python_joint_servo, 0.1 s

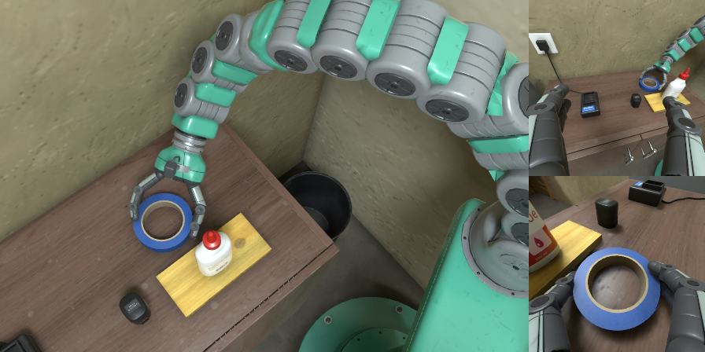R joints 13 19 -11 20 75 25 -53, 648 39 23, -9 82 -56, 98 16 9, 98, tips 0 -61 146, 12 51 147, -12 59 147. L joints 46 5 28 31 17 16 -22, 518 387 252, 73 -57 -38, -62 -79 0, 126, tips 0 75 145, 12 -74 147, -12 -74 147. Camera 373 242 939, 15 -38 -91, -88 -47 5
right.servo_j([0.219, 0.324, -0.188, 0.354, 1.305, 0.430, -0.920])
right.gripper.move(0.098)
right.move_thumb(0.000, -0.061, 0.146)
right.move_index(0.012, 0.051, 0.147)
right.move_middle(-0.012, 0.059, 0.147)
left.servo_j([0.802, 0.086, 0.492, 0.537, 0.305, 0.273, -0.376])
left.gripper.move(0.126)
left.move_thumb(0.000, 0.075, 0.145)
left.move_index(0.012, -0.074, 0.147)
left.move_middle(-0.012, -0.074, 0.147)

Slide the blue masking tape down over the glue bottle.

right.servo_j([0.218, 0.319, -0.187, 0.354, 1.301, 0.433, -0.908])
right.gripper.move(0.084)
right.move_thumb(0.000, -0.034, 0.146)
right.move_index(0.012, 0.032, 0.146)
right.move_middle(-0.012, 0.033, 0.147)
